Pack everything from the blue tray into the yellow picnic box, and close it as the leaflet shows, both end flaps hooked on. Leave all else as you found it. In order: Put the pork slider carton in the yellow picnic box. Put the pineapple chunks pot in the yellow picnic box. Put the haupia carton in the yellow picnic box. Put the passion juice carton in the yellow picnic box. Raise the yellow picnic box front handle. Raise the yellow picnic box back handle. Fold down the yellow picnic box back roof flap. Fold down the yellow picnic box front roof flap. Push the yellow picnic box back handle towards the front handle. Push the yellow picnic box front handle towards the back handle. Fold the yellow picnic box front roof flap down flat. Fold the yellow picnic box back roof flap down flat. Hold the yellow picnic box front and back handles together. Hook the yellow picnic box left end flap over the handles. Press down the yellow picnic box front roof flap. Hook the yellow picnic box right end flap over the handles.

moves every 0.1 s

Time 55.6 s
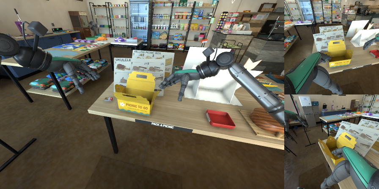C536 R536564350449579466445500583096t515488623i521606624m504606625r487607622l472604602e613563285 L455550342557582494489500401096t515512623i521394624m504394625r487393622l472396602e396565264

L499501504
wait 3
B500499500
B501495498
B503491497
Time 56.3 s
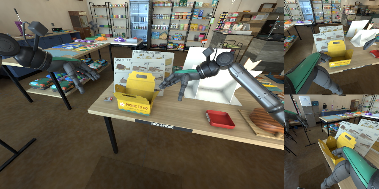C536 R537564350449579466445500583096t515488623i521606624m504606625r487607622l472604602e613563285 L455550343557582494489500401096t515512623i521394624m504394625r487393622l472396602e397565264

B505486495
B506481493
B507476492
B509471491
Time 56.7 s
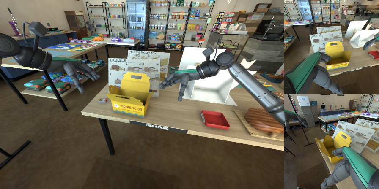C536 R537564350449579466445500583096t515488623i521606624m504606625r487607622l472604602e615563285 L455550343557582494489500401096t515512623i521394624m504394625r487393622l472396602e398565265

B510467489
B511462487
B512458485
B514454484
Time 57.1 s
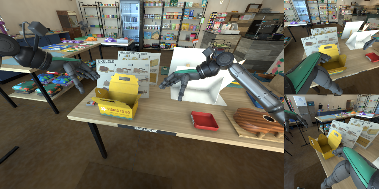C536 R537564350449579466445500583096t515488623i521606624m504606625r487607622l472604602e613563285 L455550343557582494489500401096t515512623i521394624m504394625r487393622l472396602e397565264

B515451483
B515446482
B516443480
B517440479
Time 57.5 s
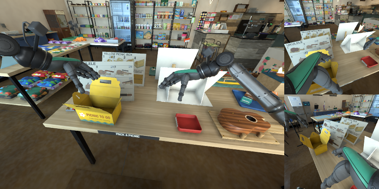C536 R537564350449579466445500583096t515488623i521606624m504606625r487607622l472604602e613563285 L455550343557582494489500401096t515512623i521394624m504394625r487393622l472396602e397565264

B519437478
B520433478
B520432477
B519432477
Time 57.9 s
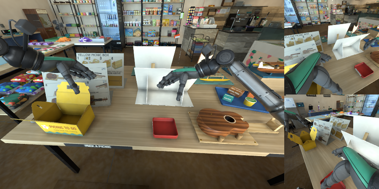C537 R532564346448579466445500584096t515488623i521606624m504606625r487607622l472604602e607561280 L451550339556582493489499401096t515512623i521394624m504394625r487393622l472396602e389564256

B520430476
B523427474
B523426472
B522424474
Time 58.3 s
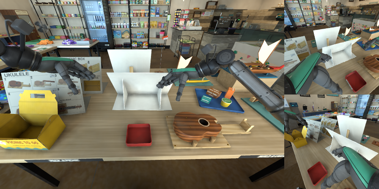C536 R532563346449579467445499584096t515488623i521606624m504606625r487607622l472604602e612562282 L450549339557582494489500401096t515512623i521394624m504394625r487393622l472396602e393564260

B521424475
B520424475
B521424474
B521424474
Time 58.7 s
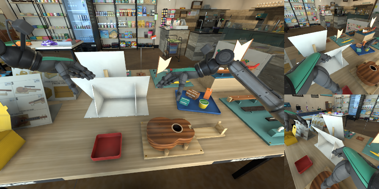C537 R532563346449579466445500583096t515488623i521606624m504606625r487607622l472604602e613562282 L450549339557582494489500401096t515512623i521394624m504394625r487393622l472396602e394564259

B521426475
B521430477
R510499494 B520429476
B519429475
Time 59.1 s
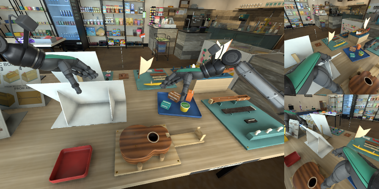C537 R538563344449579466445500583096t515488623i521606624m504606625r487607622l472604602e618560275 L456549337557582493489500401096t515512623i521394624m504394625r487393622l472396602e397562255

B519431476
B519434478
B519438479
B518441479
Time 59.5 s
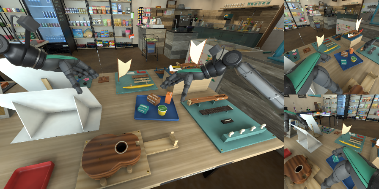C537 R538563344449579466445500584096t515488623i521606624m504606625r487607622l472604602e617560275 L456549337557582493489499401096t515512623i521394624m504394625r487393622l472396602e396562255

B516444480
B515447482
B514451483
B513454484
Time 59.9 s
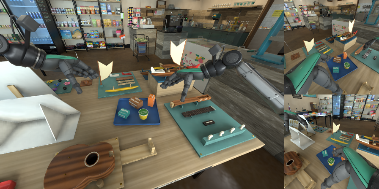C537 R537563344448579466445500584096t515488623i521606624m504606625r487607622l472604602e616560275 L456549337557582494489500401096t515512623i521394624m504394625r487393622l472396602e395563256

B512459486
B511463488
B510468489
B509472490
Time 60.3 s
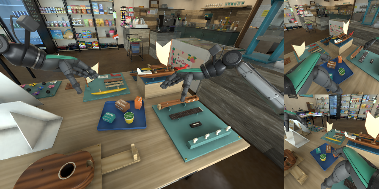C537 R537563344448579466445500584096t515488623i521606624m504606625r487607622l472604602e616560275 L456549337557582493489500401096t515512623i521394624m504394625r487393622l472396602e395562256

B507477492
B505481494
B504486495
B503491497
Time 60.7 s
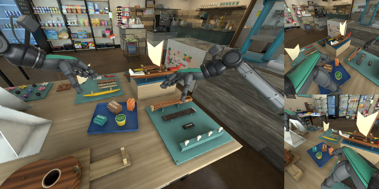C537 R537563344448579466445500584096t515488623i521606624m504606625r487607622l472604602e616560275 L456549337557582493489500401096t515512623i521394624m504394625r487393622l472396602e395562256

hold
hold
hold
hold
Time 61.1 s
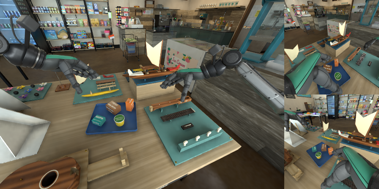C537 R538563344449579466445500584096t515488623i521606624m504606625r487607622l472604602e617560275 L456549337557582494489500401096t515512623i521394624m504394625r487393622l472396602e396562256

hold
hold
hold
hold
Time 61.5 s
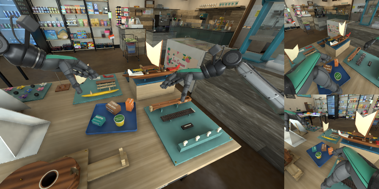C537 R537563344448579466445500584096t515488623i521606624m504606625r487607622l472604602e617560275 L456549337557582494489500401096t515512623i521394624m504394625r487393622l472396602e395563256

L501512509502503504500t500498501i500502501m500502500r500502500l500501501
L503524519503506509500t500493501i500507501m500508500r500508500l500505503
L505534526504509512500t500489501i500511501m500512500r500512500l500508504
L504538529506510513500t500493500i500506500m500511500r500511500l501508504
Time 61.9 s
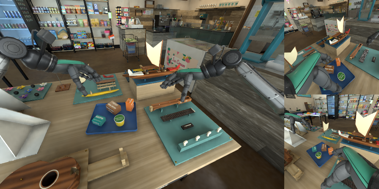C537 R537563344449579466445500584096t515488623i521606624m504606625r487607622l472604602e617560276 L456555342550586493483501401092t515507624i521400626m504399625r488399622l472399604e399563259

L504540530506511514500t500495500i500504500m500505500r500505500l500502501
L504540530506510514500t500495501i500502500r500503500l500503501
L505539530507510514500t500484501i500509501m500504500
L505541530507510515500t500498500i500501500m500501500
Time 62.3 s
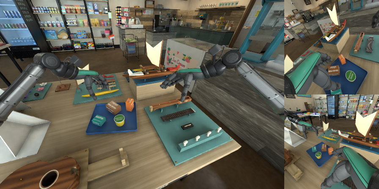C537 R537563344449579466445500584096t515488623i521606624m504606625r487607622l472604602e617560275 L457575356529596494466504406073t515496625i521408626m504408625r488407622l473408608e405565266

L505540530507510515500t500491500i500504500m500503500
L504540530506511514500t500507499i500498499m500499500
L504540530506511514500
L504540530507510514500i500498500
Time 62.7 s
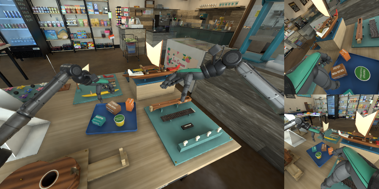C537 R537563344449579466445500584096t515488623i521606624m504606625r487607622l472604602e617560275 L458589367511599497452503412069t515494625i521410625m504409625r488408622l473410609e414565273

L505537526506509513500
L504530521505507511500
L502517513504504506500
hold
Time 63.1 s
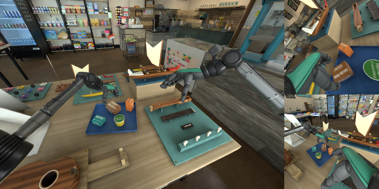C537 R537563344449579466445500584096t515488623i521606624m504606625r487607622l472604602e617560275 L459604378493600504442500419075t515498624i521408626m504408625r488408622l473410609e422565278

hold
hold
hold
hold
L501499498
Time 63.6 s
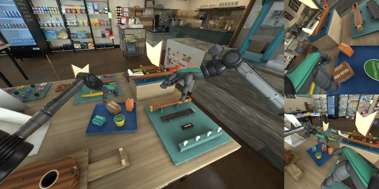C537 R537563344449579466445500584096t515488623i521606624m504606625r487607622l472604602e617560275 L459604378493600505442500419075t515498624i521408626m504408625r488408622l473410609e422565278

hold
hold
hold
L502510501500502501500
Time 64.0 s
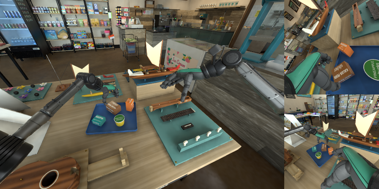C537 R537563344449579466445500584096t515488623i521606624m504606625r487607622l472604602e617560275 L459604378493600505442501419075t515498624i521408626m504408625r488408622l473410609e421565277

L504521502500503501500
L504529501
L502529501500501500500
L501526500500501500500
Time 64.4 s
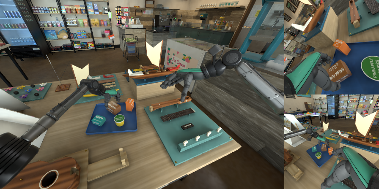C537 R537563344449579466445500584096t515488623i521606624m504606625r487607622l472604602e617560275 L460614378493600505439500421075t515498624i521408626m504408625r488408622l473410609e425568277

L500521500
L499512499
hold
L500500500
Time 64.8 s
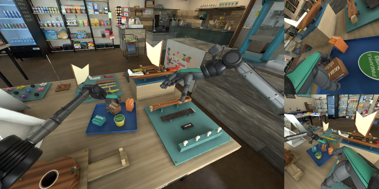C537 R537563344449579466445500584096t515488623i521606624m504606625r487607622l472604602e617560275 L460620378493600505439500421075t515498624i521408626m504408625r488408622l473410609e426570277

hold
hold
Lt500496500i500502500m500503500r500503500l500502500
Lt500490500i500508500m500508500r500508500l500508500
Lt500487500i500511500m500512500r500512500l499509500
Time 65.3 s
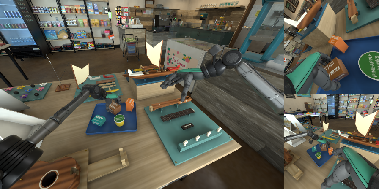C537 R537563344449579466445500584096t515488623i521606624m504606625r487607622l472604602e617560275 L461620379493600505439500421071t515496624i521410626m504410625r488410622l473413610e426570277

Lt500495500i500511500m500511500r500510500l499503499
Lt500496500i500501500m500500499r500504500
Lt500490500i500501500m500498500
Lt501482498i500503499m500499499r500499500
